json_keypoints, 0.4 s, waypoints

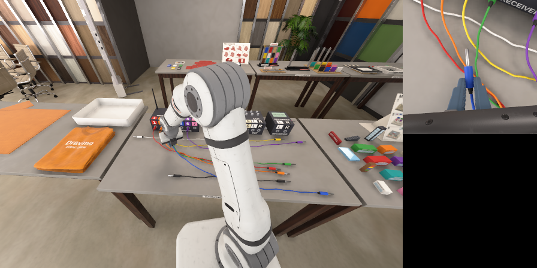R 552 238 927, 32 11 -94, 31 -95 0, 13. Base. Camera 6 140 1490, 73 -10 -68, -13 -99 0
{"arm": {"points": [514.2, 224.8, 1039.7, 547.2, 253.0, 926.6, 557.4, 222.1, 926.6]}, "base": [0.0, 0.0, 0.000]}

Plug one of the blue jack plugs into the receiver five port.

{"arm": {"points": [587.0, 210.7, 1042.7, 628.1, 215.4, 929.6, 625.7, 195.5, 929.7]}, "base": [-0.1, 0.0, 0.000]}
